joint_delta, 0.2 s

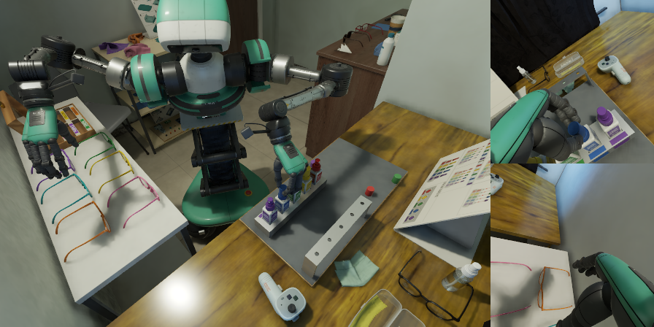R joints 56 119 -20 119 110 -63 18, 443 -398 277, 0 0 -100, 100 0 0, 96, tips 15 -12 123, 21 106 124, 4 106 125, -13 107 122, -28 104 102. L joints 107 52 -84 114 56 -86 90, 583 160 145, 8 -14 -99, -90 -43 -1, 15, tips 15 -30 124, 24 -61 125, 6 -60 125, -10 -43 56, -22 -41 51. Torso joints 136. Base. Camera 1017 -14 706, -70 11 -70, 21 98 -5

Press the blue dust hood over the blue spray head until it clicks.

R497499502499499500501500t500500500 L492500496501493505504486t500483495i498508498m500509496r500500500l501501501 B500500500
